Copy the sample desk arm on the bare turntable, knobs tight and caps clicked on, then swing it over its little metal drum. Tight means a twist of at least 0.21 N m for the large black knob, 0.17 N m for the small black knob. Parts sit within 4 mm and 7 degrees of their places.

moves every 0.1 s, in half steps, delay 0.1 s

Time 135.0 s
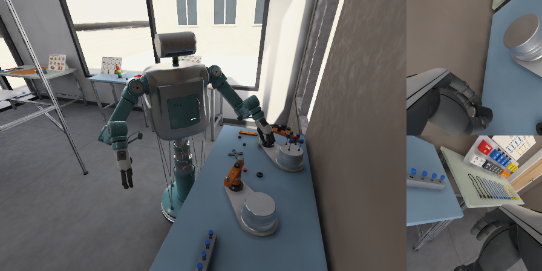C532 R417652406500600500525500403059t515510624i521584625m504584626e369640476 L577650467523596512454500589018t515469624i521436625m504436625e561640544

L411500436497514501500
L410500439499514502500t501485495
L407500440500514500500
L407506440500514500500e466488447
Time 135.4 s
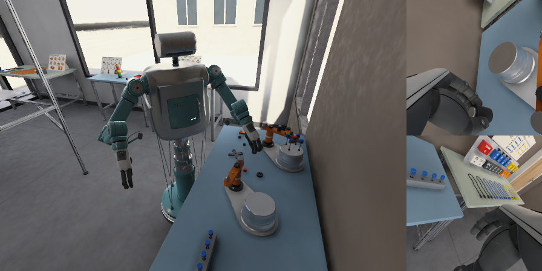C532 R417652406500600500525500403059t515510624i521584625m504584626e369640476 L559650453524597510463500593018t515469624i522436625m504436625e553640532

L408514443500516500500e487476455
L418534450500512500500t501484495e487480467
L429552458497508501500t502481494i499512496m500507497e473496478
L449562472t502479492i499514495m500508496
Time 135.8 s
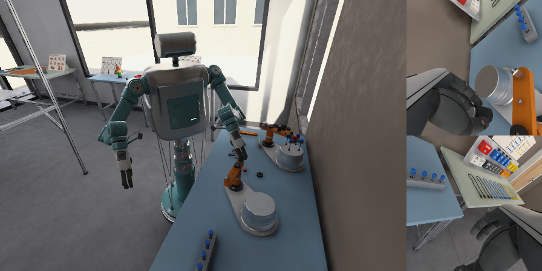C532 R417652406500600500525500403059t515510624i521584625m504584626e369640476 L540654441526596508472500596018t515469624i522436625m504436625e547636522

L471556486499504502500t502478492
L489536495m501508497
Lt502481494i499512496m501507498
L500502500t501485495i499509497m501505498
